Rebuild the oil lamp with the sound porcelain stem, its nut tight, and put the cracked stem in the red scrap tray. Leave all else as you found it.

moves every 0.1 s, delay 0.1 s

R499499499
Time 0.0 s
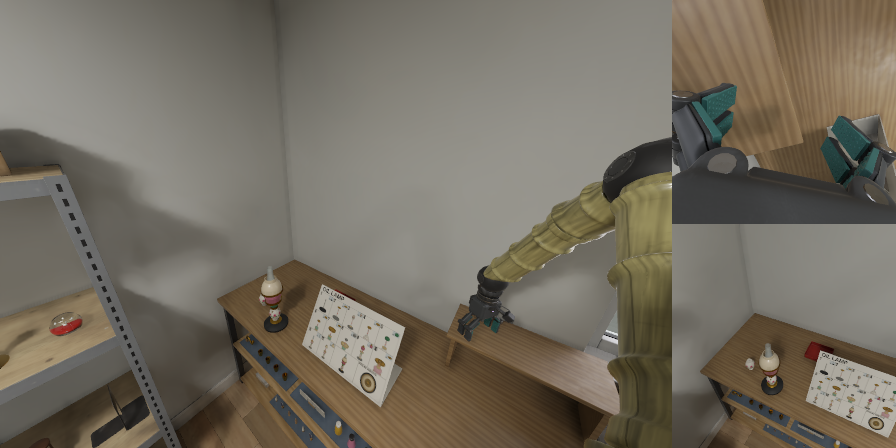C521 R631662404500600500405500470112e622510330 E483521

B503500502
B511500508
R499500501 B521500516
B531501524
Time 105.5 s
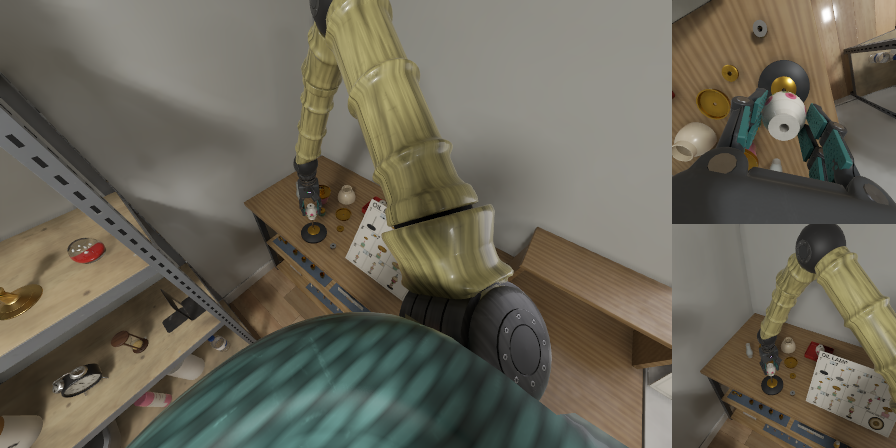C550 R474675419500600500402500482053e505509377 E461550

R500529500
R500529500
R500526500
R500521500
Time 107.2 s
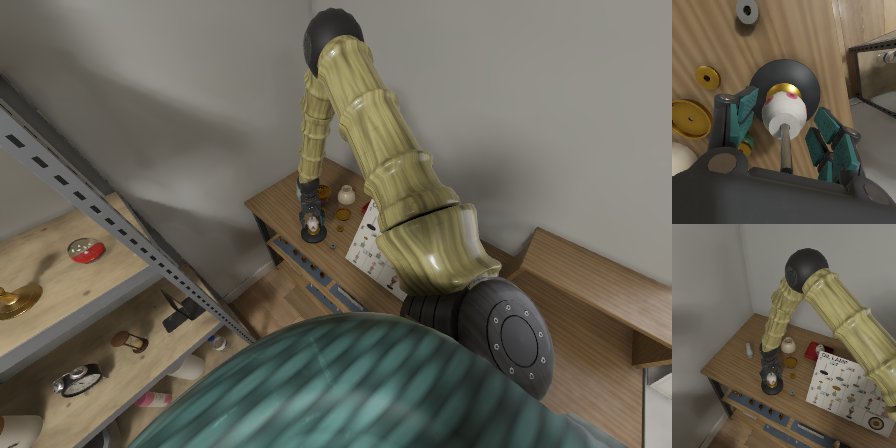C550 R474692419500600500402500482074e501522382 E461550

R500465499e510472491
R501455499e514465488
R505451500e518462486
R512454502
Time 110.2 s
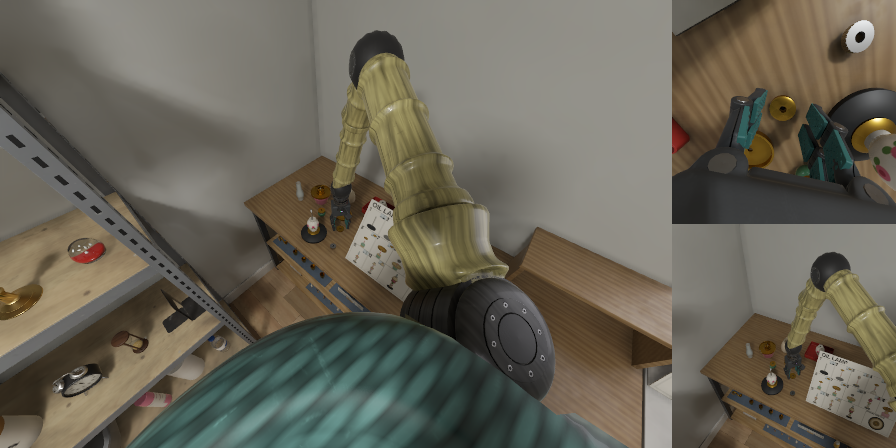C550 R506705425500600500402500483054e523534392 E461550

R501512500
R500508501
R500505500
R500503499
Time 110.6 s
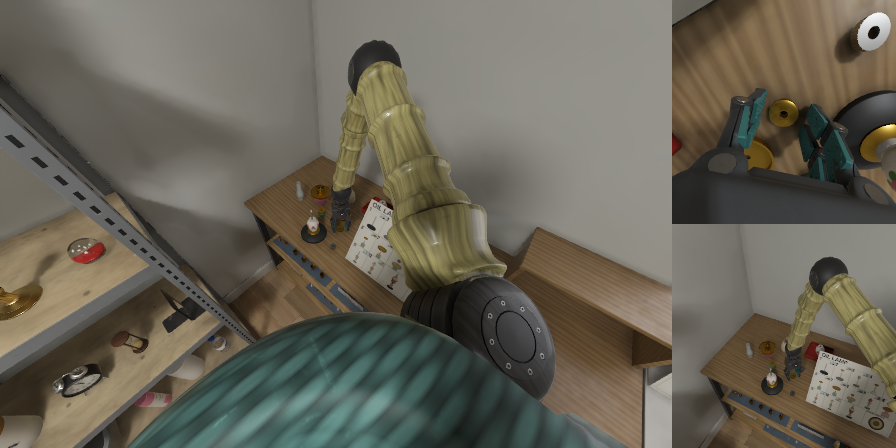C550 R506710425500600500402500483054e522538393 E461550

hold
hold
R500500500500500500477
hold
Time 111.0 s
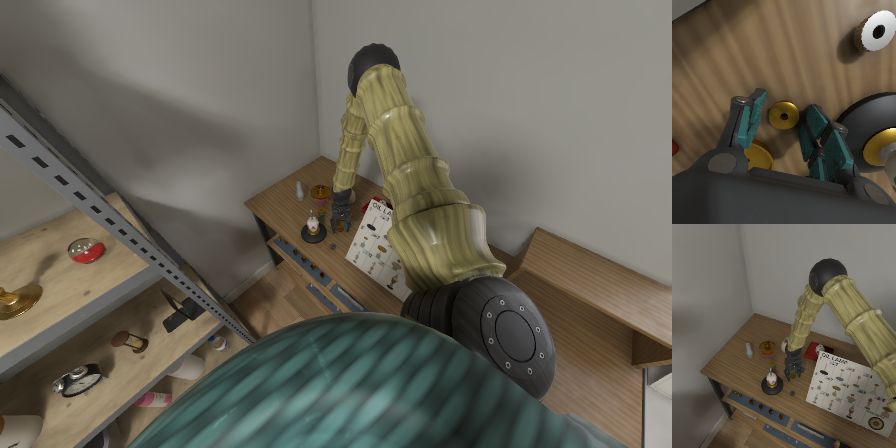C550 R506710425500600500402500483054e522538393 E461550

hold
R499499499
hold
hold
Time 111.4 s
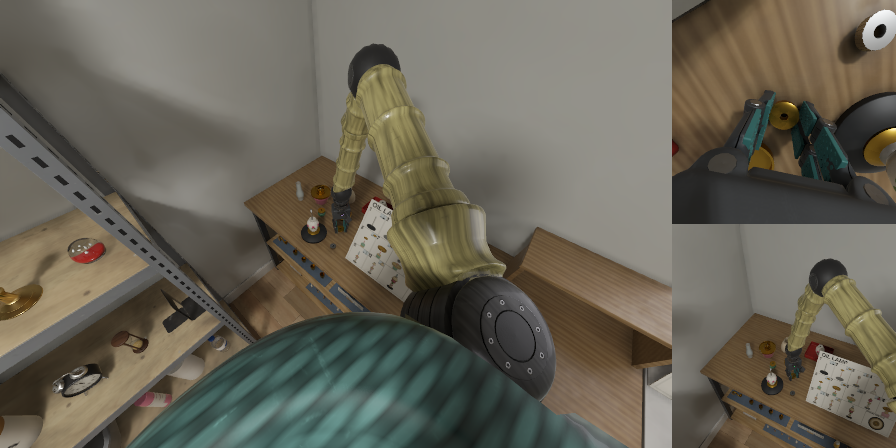C550 R506710425500600500402500483034e522538393 E461550

R500499500500500500495
hold
hold
hold
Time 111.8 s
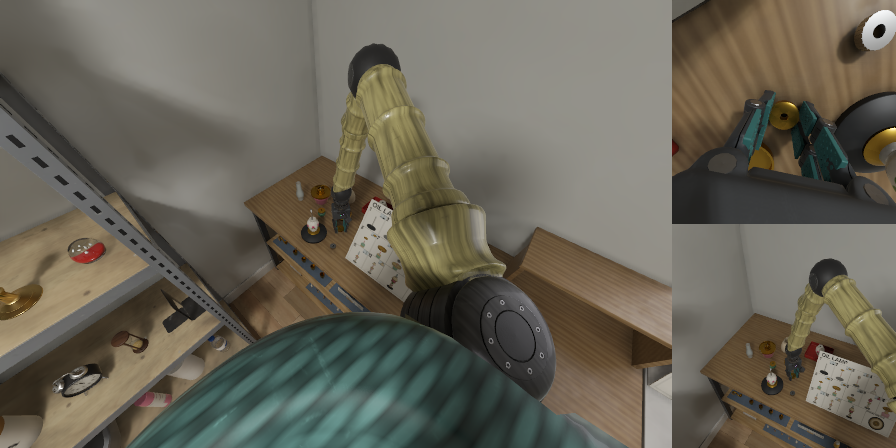C550 R506710425500600500402500483034e522538393 E461550

hold
R500488499
R499474499
R497459499e507464490
R495449498e508457486
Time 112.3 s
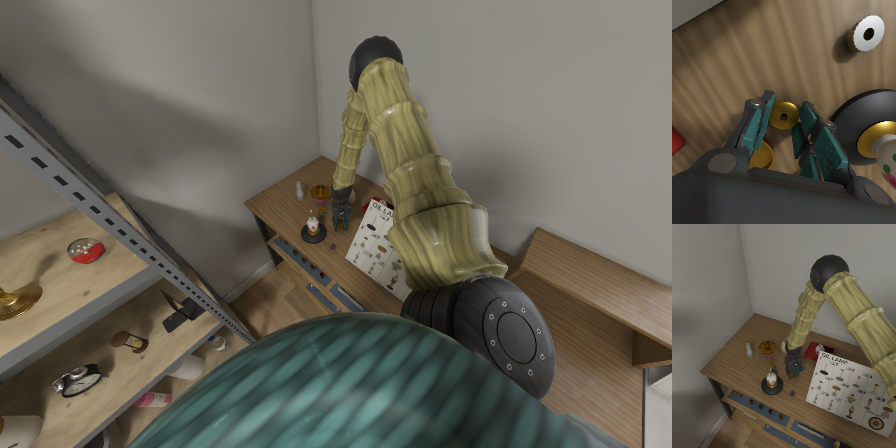C550 R506703425500600500402500483034e524529390 E461550

R491445498
R487445497
R479447496
R472451494
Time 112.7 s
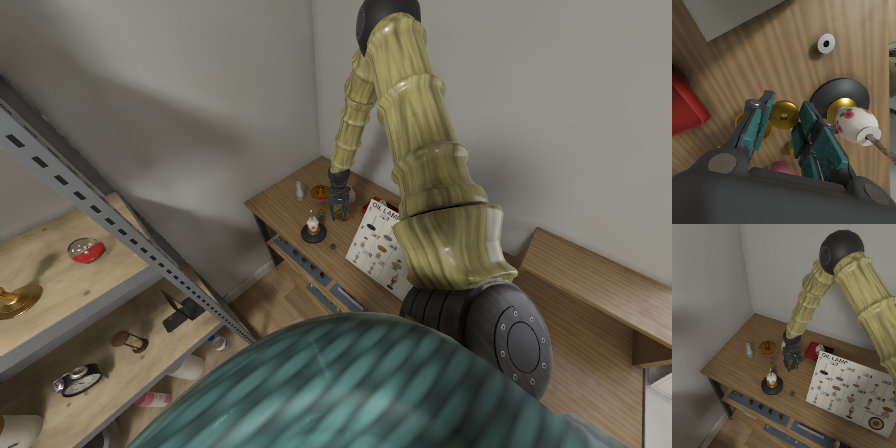C550 R502680424500600500402500483034e524509382 E461550

R464458493
R457466492
R453479491
R455491491
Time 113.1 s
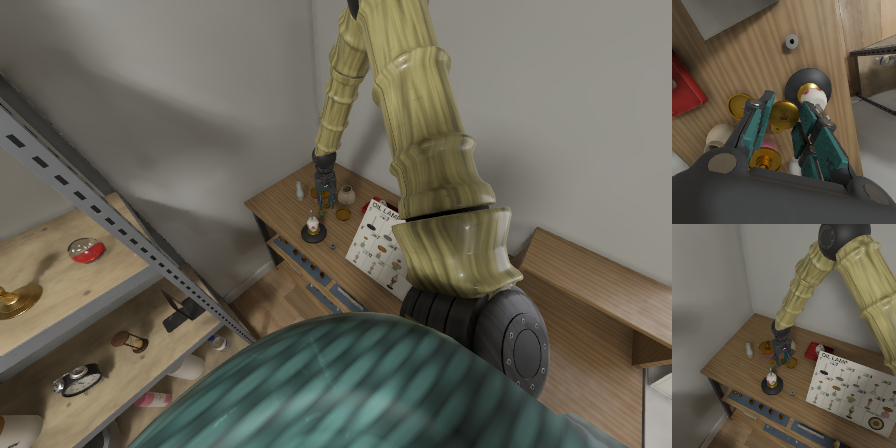C550 R485663421500600500402500483034e514499374 E461550

R468504494
R484511497
R495512499
R499510499
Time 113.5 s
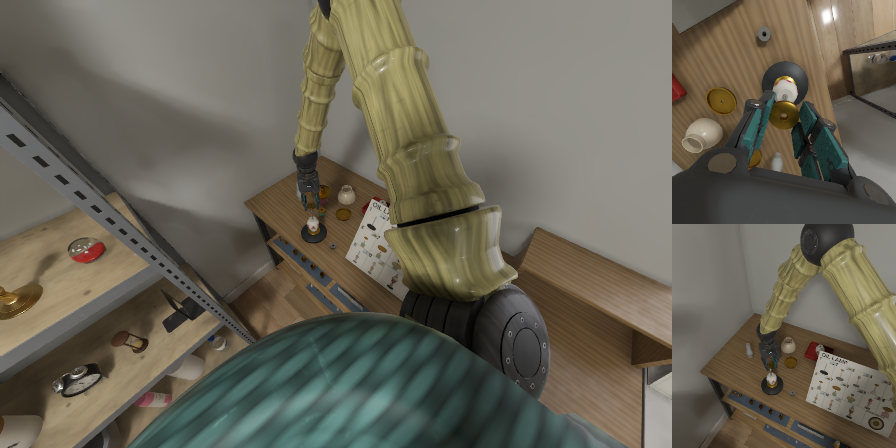C550 R474665419501600500402501483034e507502373 E461550

hold
R499501500
hold
hold
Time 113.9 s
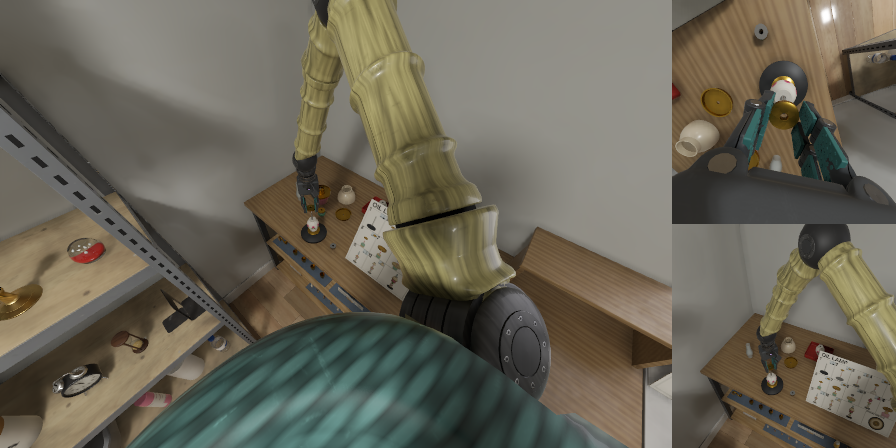C550 R474667419500600500402500483034e506503374 E461550

hold
hold
R500500499
R501501499
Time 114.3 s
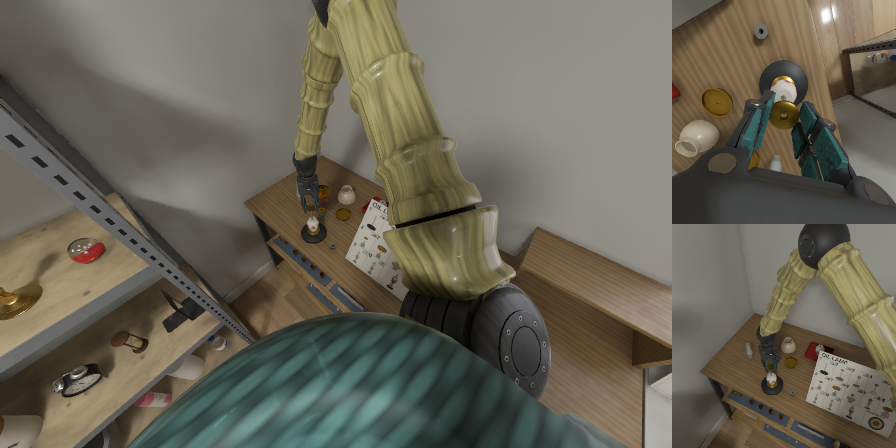C550 R474667419500600500402500483034e506503374 E461550

R501502499
R500504500
R500505500
R500505499
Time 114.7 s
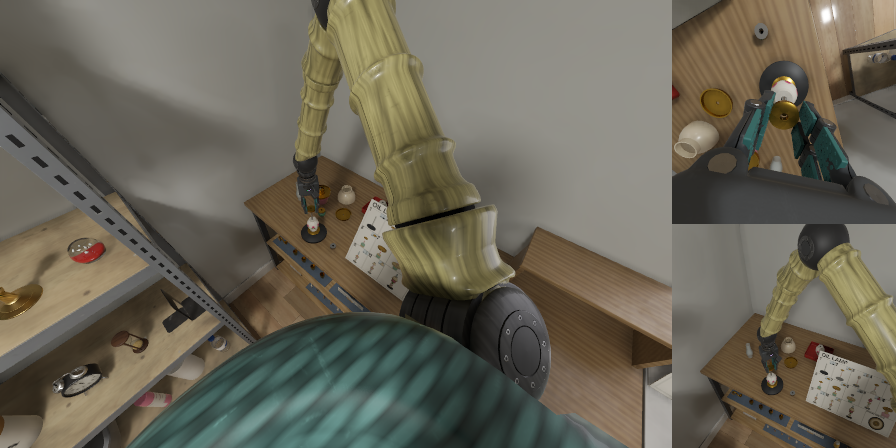C550 R474669419500600500402500483034e506504374 E461550

R500504499
hold
hold
hold
R500506500e503506504
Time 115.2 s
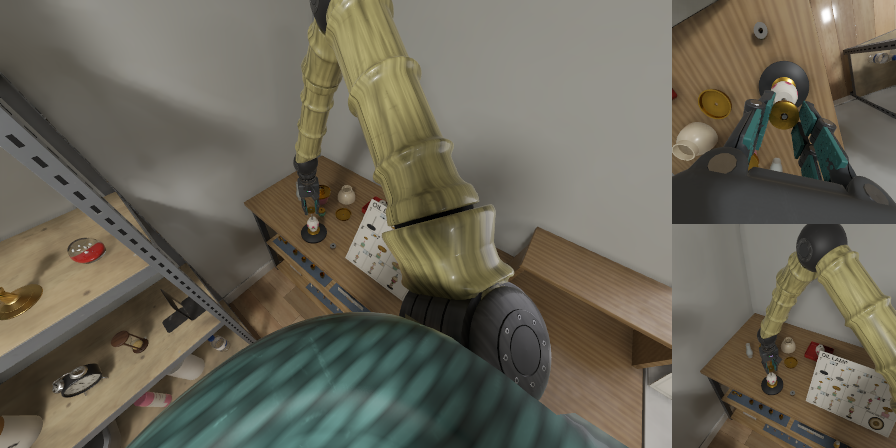C550 R474670419500600500402500483034e506505375 E461550

R500514500e500512507
R500521500
R500523500
R500519499
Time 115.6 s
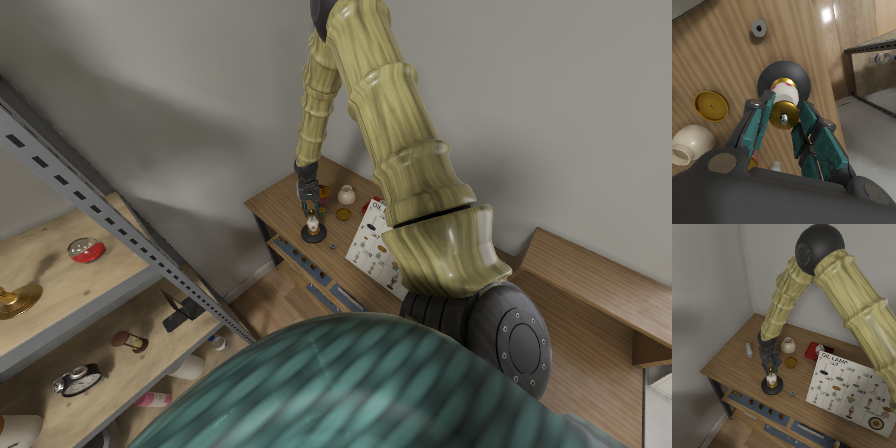C550 R474677419500600499402500483034e505511378 E461550

R500514499
R500510499
R500507500
R500504500
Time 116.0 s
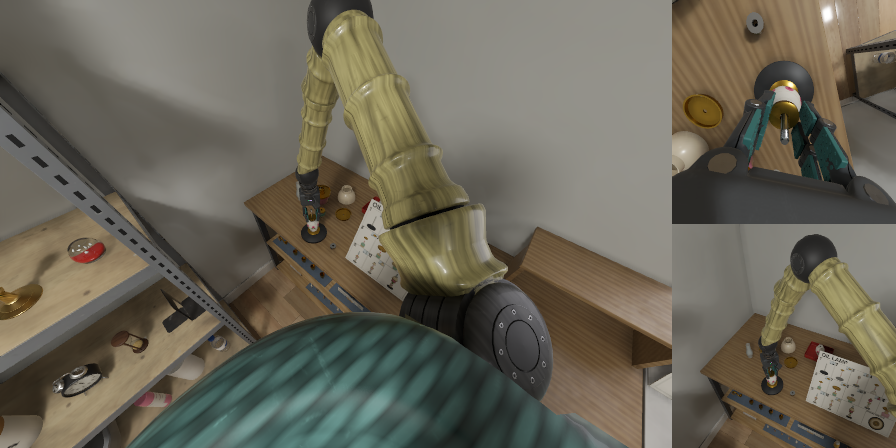C550 R474683419500600500402500483034e503516380 E461550

R500502500
R500501499
hold
hold
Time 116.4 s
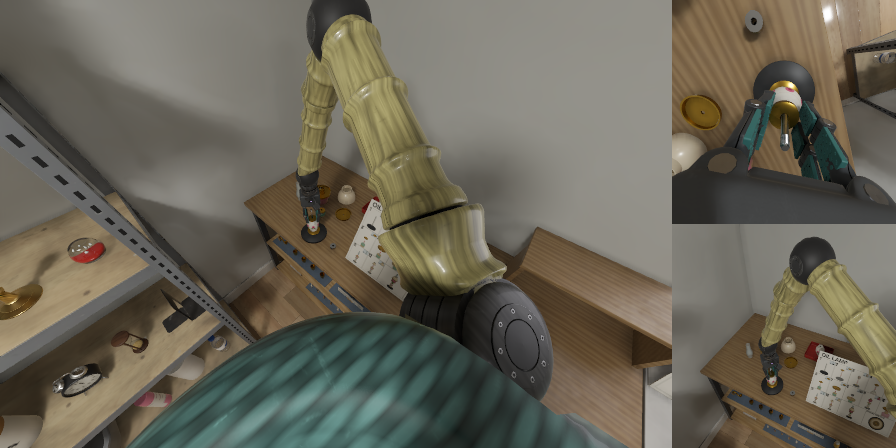C550 R474684419500600500402500483034e503516380 E461550

R500500500500500500520
hold
hold
hold
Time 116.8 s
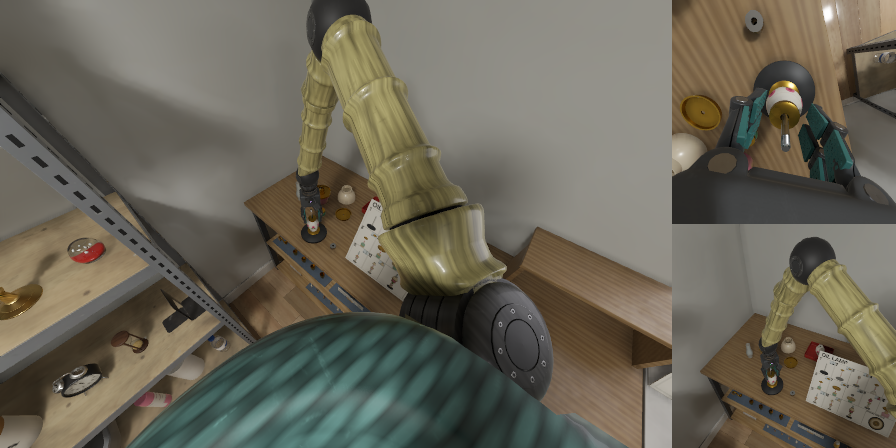C550 R474684419500600500402500483054e503516380 E461550

R500493499
R500482499
R500469500
R500457500
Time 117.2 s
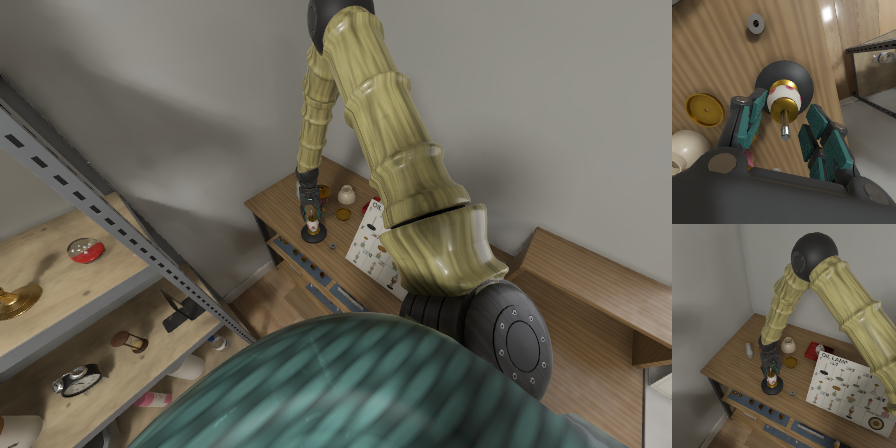C550 R474677419500600500402500483054e505510377 E461550

R501457504
R503468513
R507487526500500500504
R510505539
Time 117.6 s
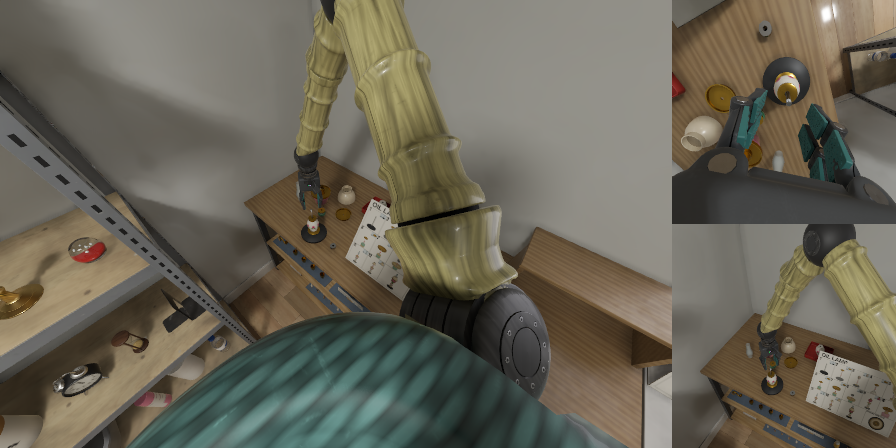C550 R476663425500600500402500483057e511502375 E461550

R512520544
R511530542
R510539536e508546524
R507545530e505550523
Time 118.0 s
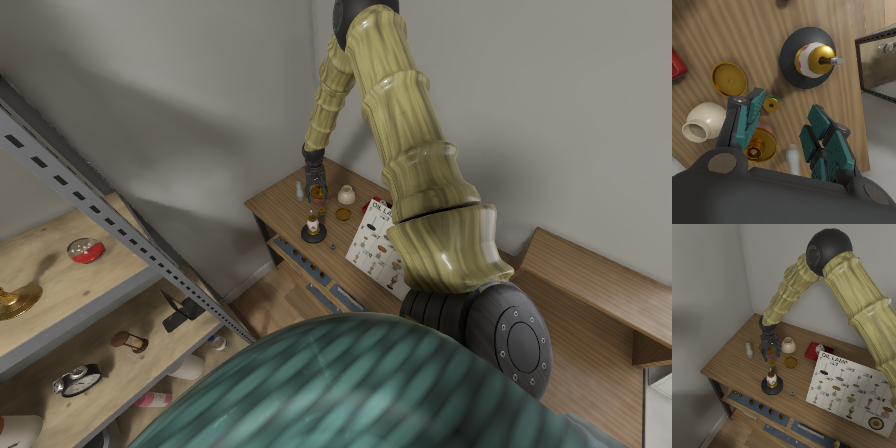C550 R480675442500600499402500482058e515518385 E461550

R505547522
R504545514
R502538506
R500526501
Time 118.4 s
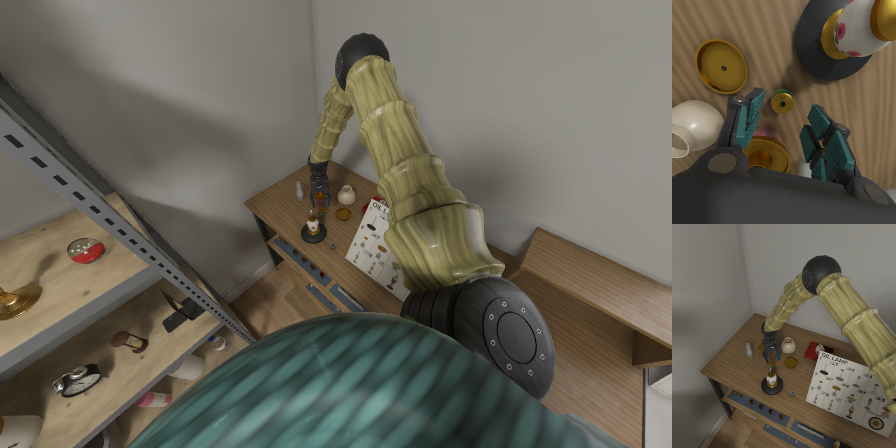C550 R482694449500600499402500482058e515537391 E461550

R499513499
R499504499
hold
hold
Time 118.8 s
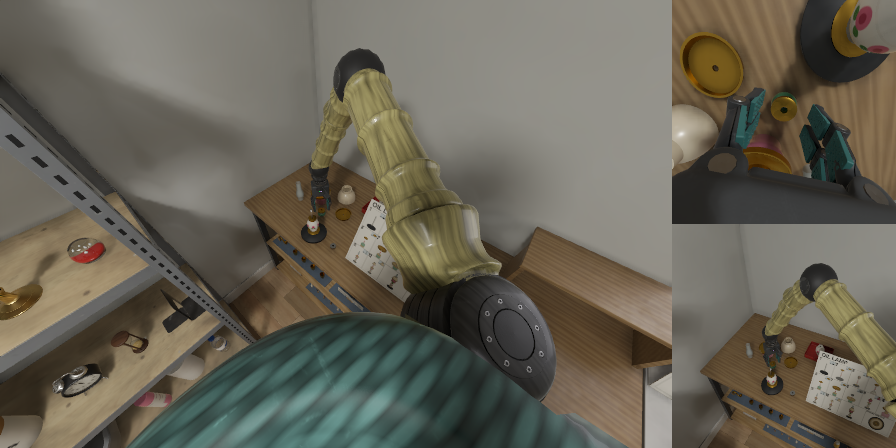C550 R482698450500600500402500482058e514540392 E461550

R499509500
R499518500
R499523500
R500520500
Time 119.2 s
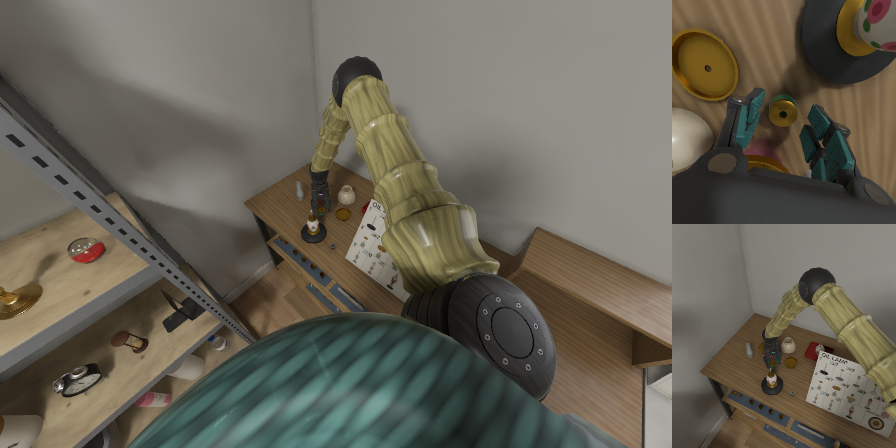C550 R481704450500600500402500482058e513546393 E461550

R501515499
R500509499
R499505499
R500504499
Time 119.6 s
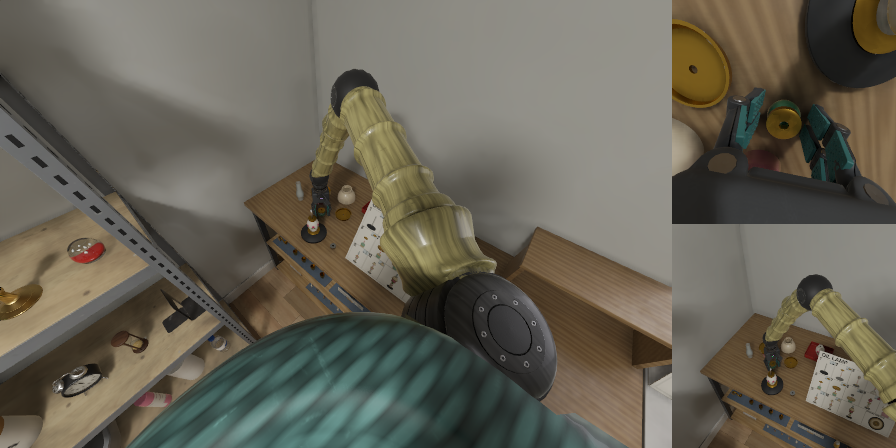C550 R481709450500600500402500482058e513550393 E461550

hold
hold
R499499500500500500477
hold
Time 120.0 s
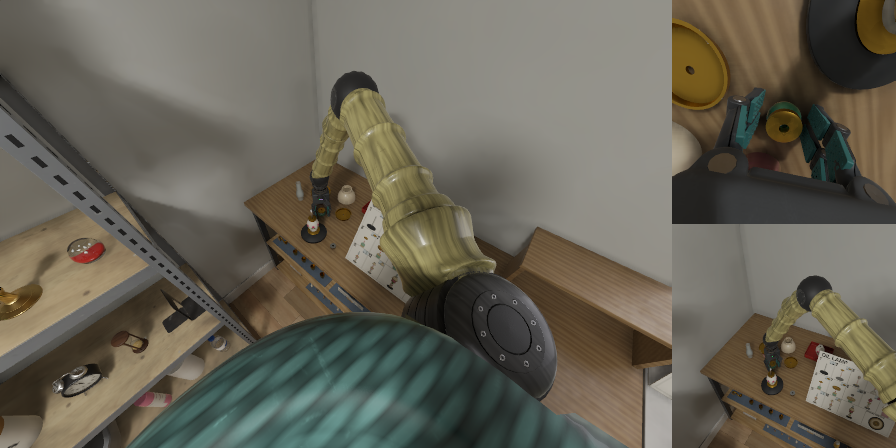C550 R481710450500600500402500482055e512551393 E461550

hold
hold
R500499499500500500495
hold
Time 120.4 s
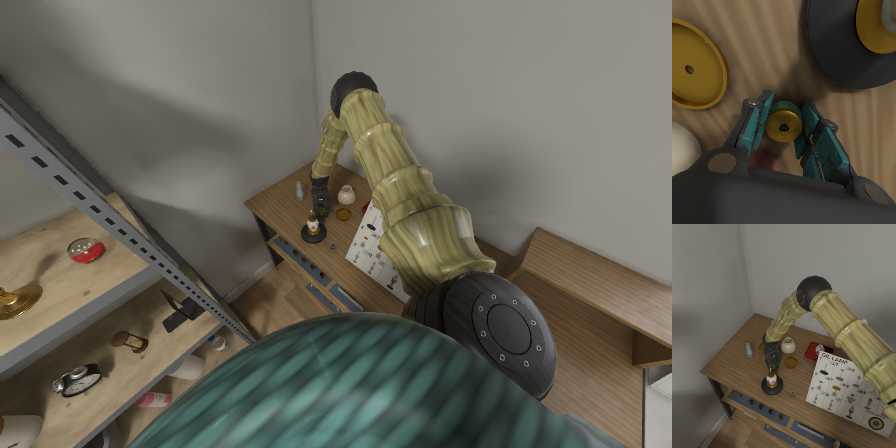C550 R481710450500600500402500482038e512551393 E461550

hold
R500488500
R499474499
R499459497
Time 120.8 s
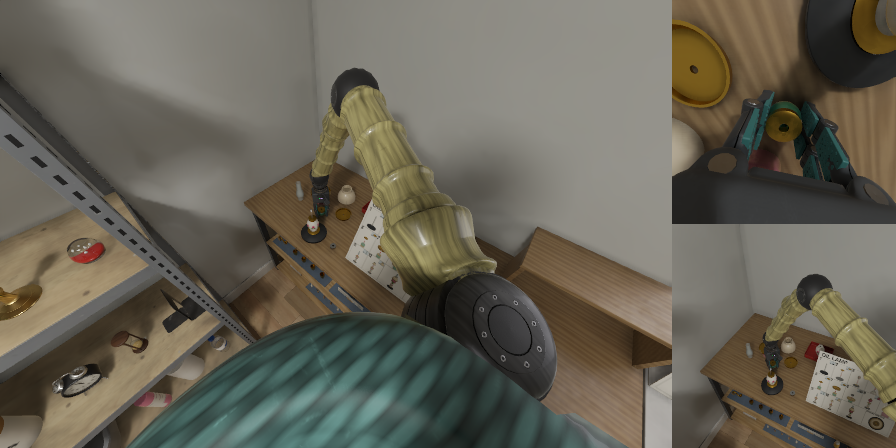C550 R481705449499600500402499482038e513546392 E461550

R498449494
R497445490e506452488
R496446486e505452485
R494449480e502452482
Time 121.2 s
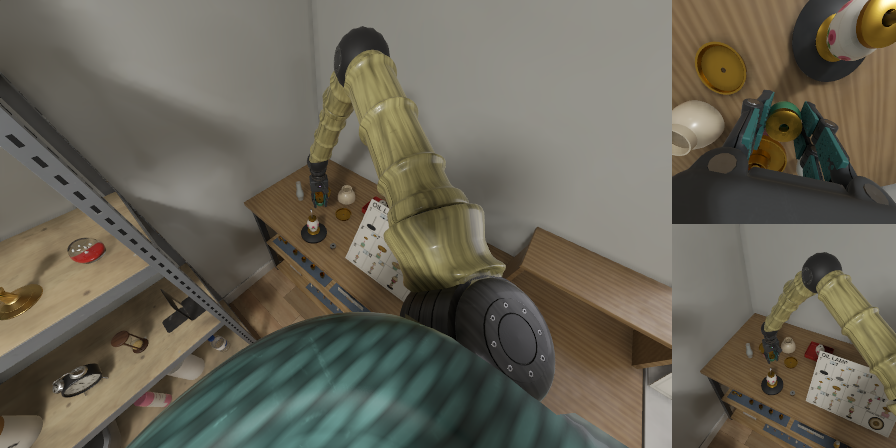C550 R481683446499600501402499482038e515526388 E461550

R492451473e498452479
R490457466e495454477
R488464459e492459476
R488477455e488467478
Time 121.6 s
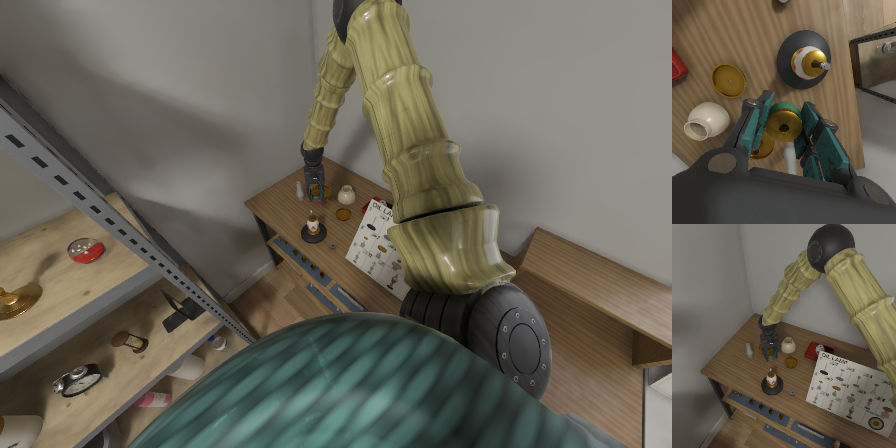C550 R477664432499600501402500482038e514506378 E461550

R489489457e486478482
R492502471
R496511485
R498513494
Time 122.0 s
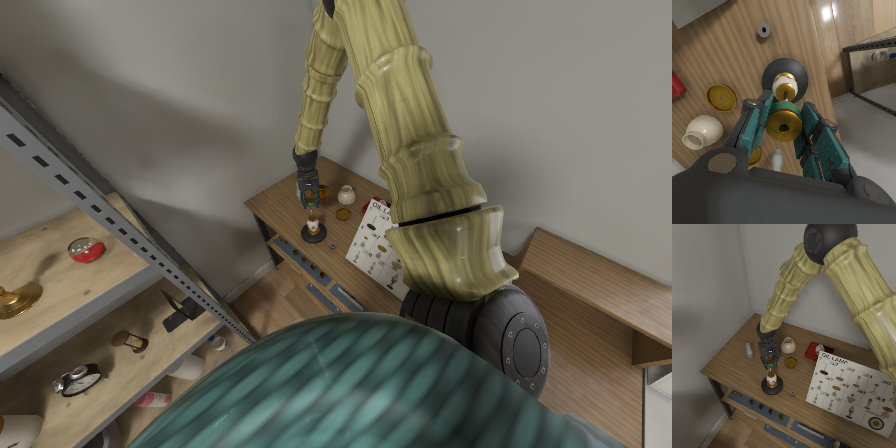C550 R474664419500600500402500483038e508501373 E461550

R500510498
R500504500
hold
R500499499
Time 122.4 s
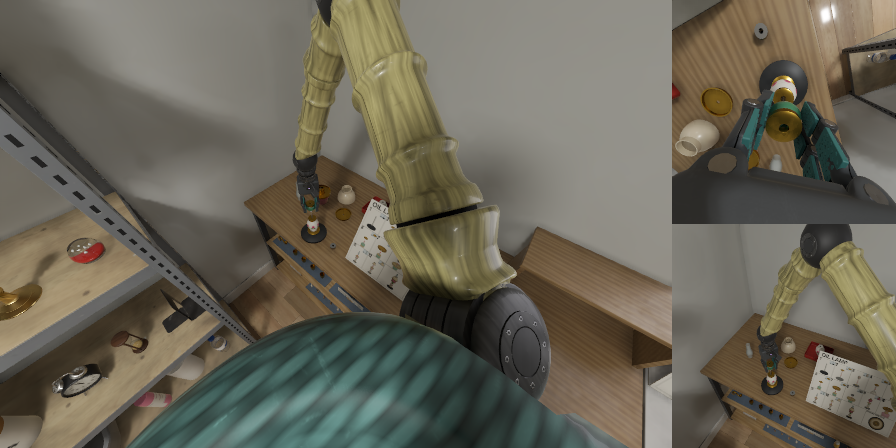C550 R474666419500600500402500483038e508502374 E461550

hold
hold
hold
hold
R500501500
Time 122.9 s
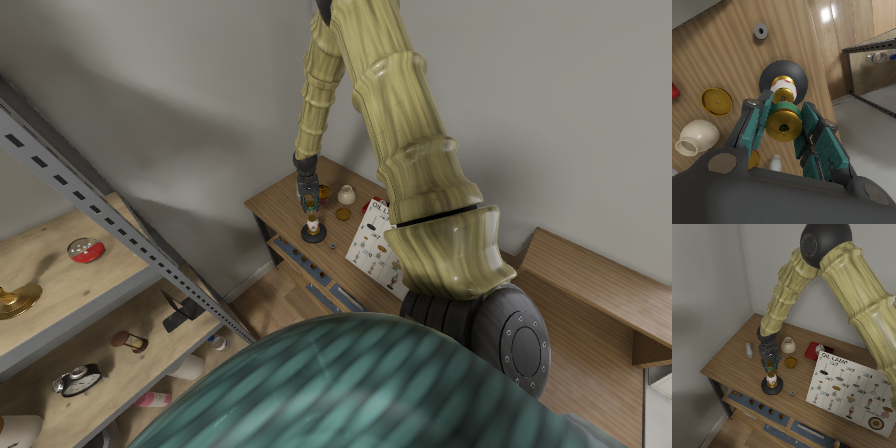C550 R474667419500600500402500483038e508502374 E461550

R500503500
R500504500
R500504500
R500505499
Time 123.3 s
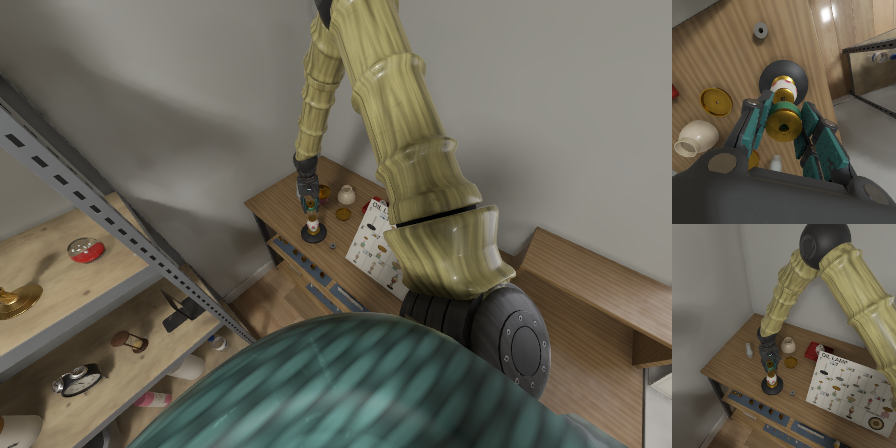C550 R474668419500600500402500483038e507504375 E461550

R500504499
hold
R500500500
hold
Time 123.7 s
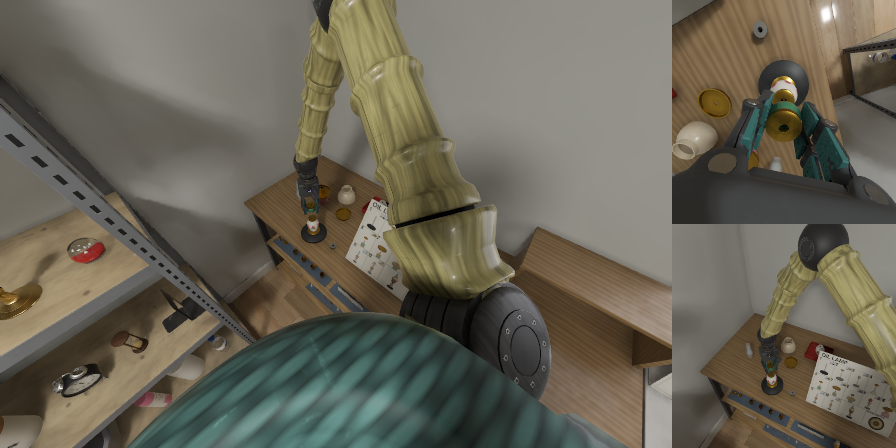C550 R474669419500600500402500483038e507505375 E461550

hold
R499508499
R499517499
R500521500
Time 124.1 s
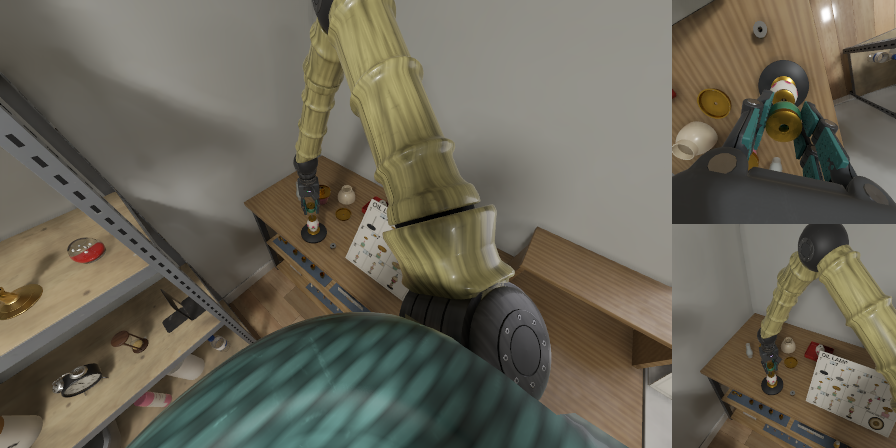C550 R474672419500600500402500483038e505508377 E461550

R500519501
R500514500
R500510500
R500506500
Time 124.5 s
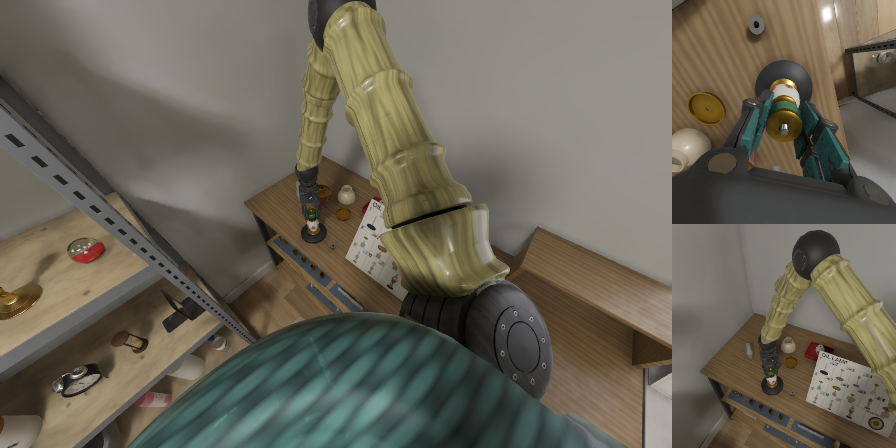C550 R474680419500600500402500483038e504513379 E461550

R499503500
hold
R500501500
hold
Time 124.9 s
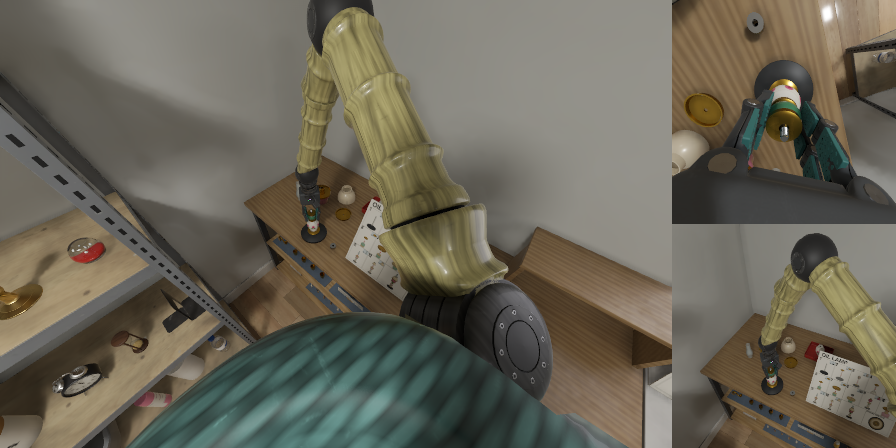C550 R474681419500600500402500483038e504514379 E461550

hold
R500500500
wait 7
R500500500500500500520
hold
hold
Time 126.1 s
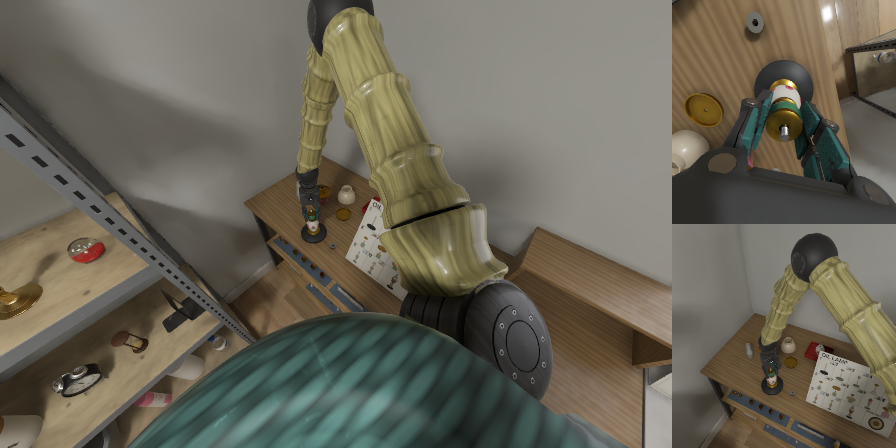C550 R474681419500600500402500483057e504514379 E461550

hold
R499497499
R499489499
R500478500
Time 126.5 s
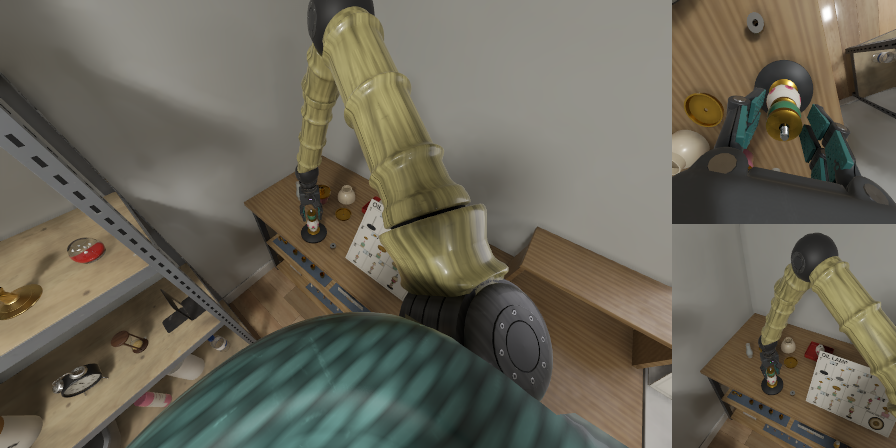C550 R474679419500600500402500483058e504512378 E461550

R502464501
R506457503
R512462509
R519476515500500499540
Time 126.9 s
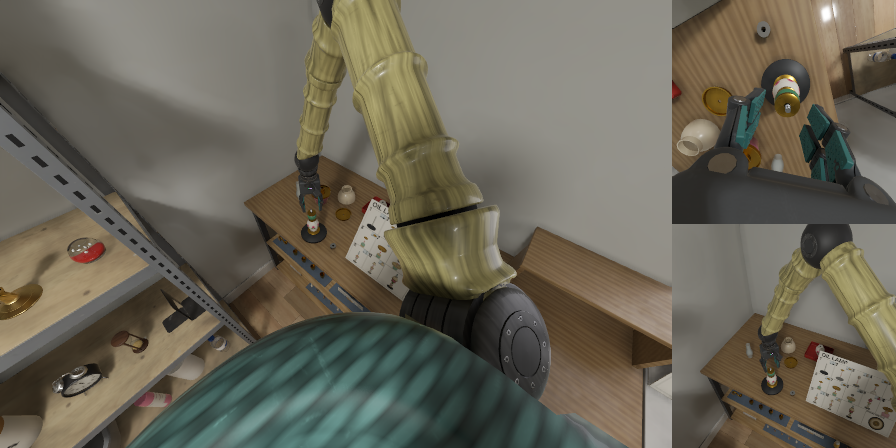C550 R477663421500600500402500483058e511500374 E461550

R527493523500500499540
R533507528499500500540
R534519528499500500524
R534526527
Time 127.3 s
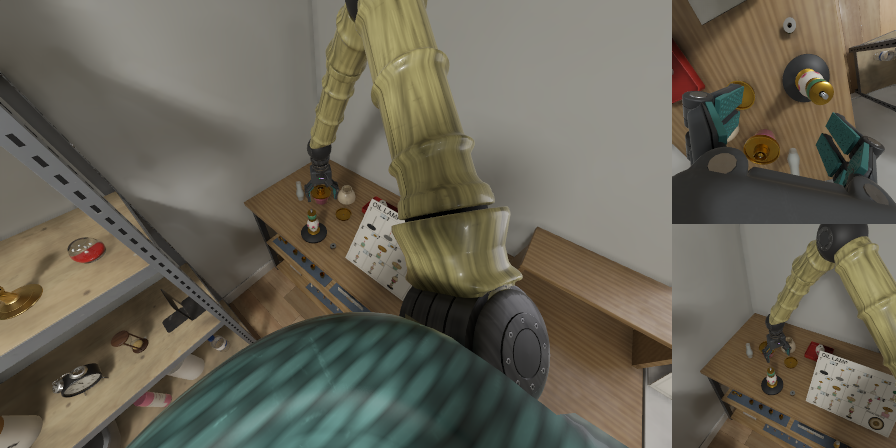C550 R489665432500600499402500482104e521504379 E461550

R531532525501500500500
R528535523e520534520
R526539520e517537519
R524541518e513539518
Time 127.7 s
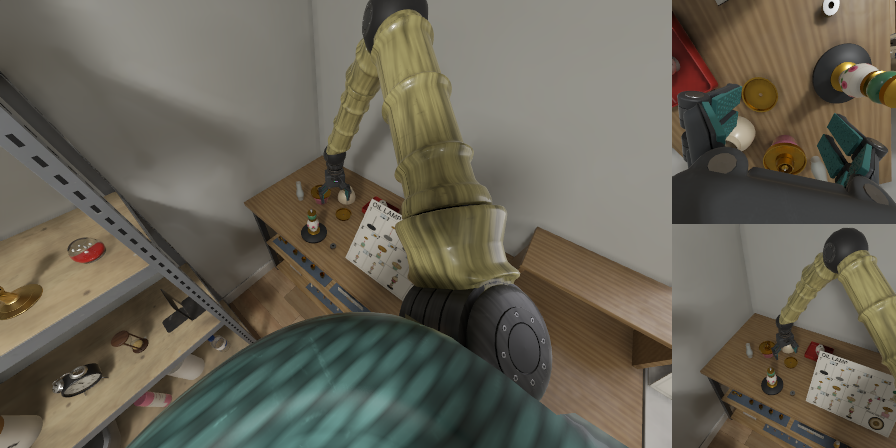C550 R503682443500600499402500482104e530519387 E461550

R520544516e510541516
R516544514e507541514
R511542509e503539512
R506535504e500533509
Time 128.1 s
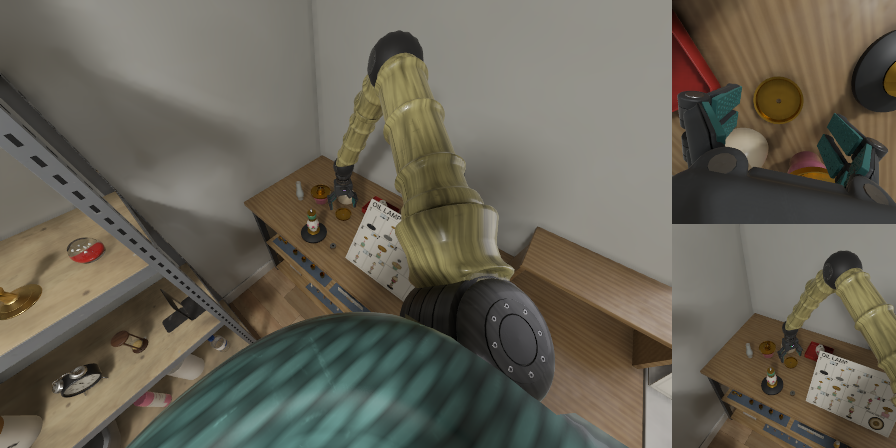C550 R509699449500600499402500482104e533537394 E461550

R503526500e499522505
R500515499e498514503
R499506499e498505501
Re499501500
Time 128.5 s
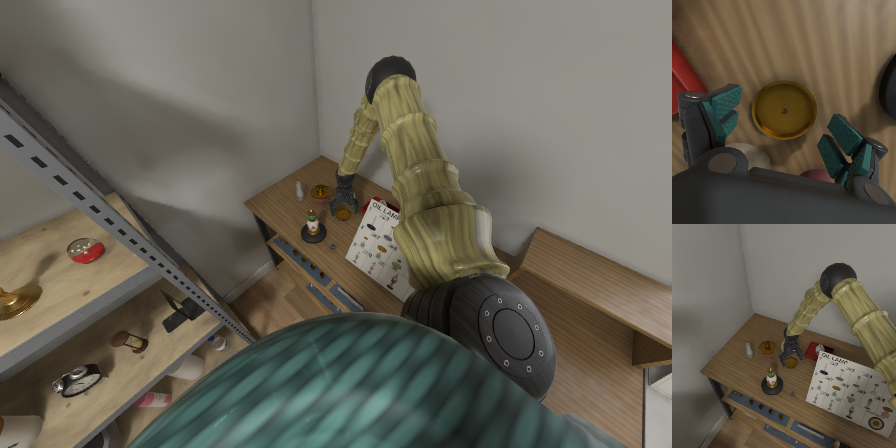C550 R510707449500600500402500482104e533544395 E461550

hold
hold
R499504500
R499508500
R499509500
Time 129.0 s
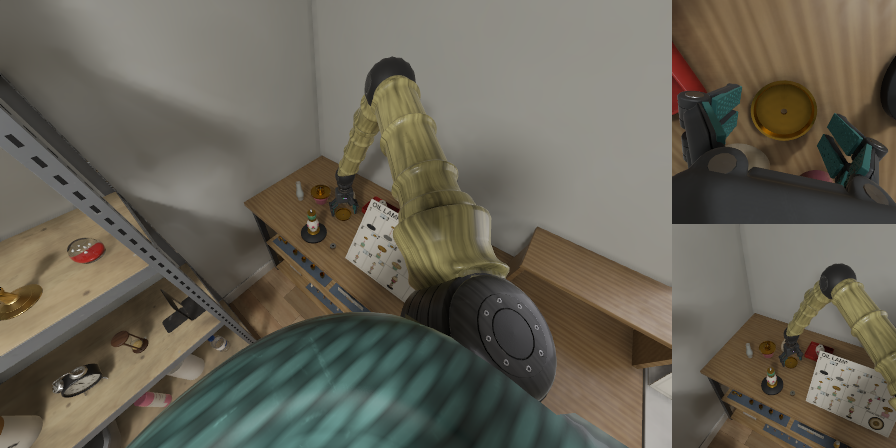C550 R510709449500600500402500482104e532546396 E461550

R499507500
R500504499
R500502499
hold
